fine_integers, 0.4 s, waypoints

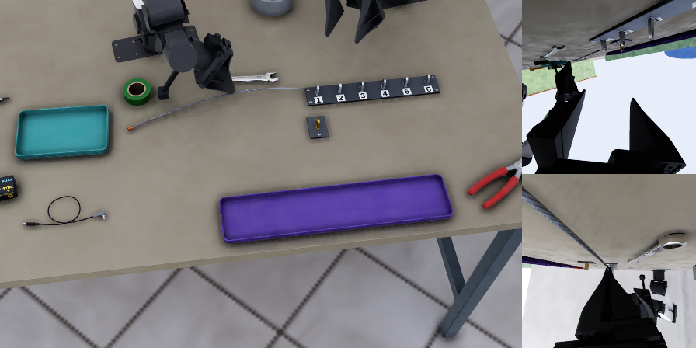R 270 -176 40, 21 78 -59, -97 10 -21, 1. L 245 86 110, 63 -75 -20, 76 55 34, 75. Camera 1228 -395 1244, -51 16 -84, 27 96 1
27017,-17647,3962,-16043,15927,5743,143,24463,8580,10968,10318,14621,-3675,7500

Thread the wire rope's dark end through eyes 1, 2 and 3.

26896,-17265,3912,-16088,15910,5878,76,24469,8577,10965,10320,14621,-3676,7500
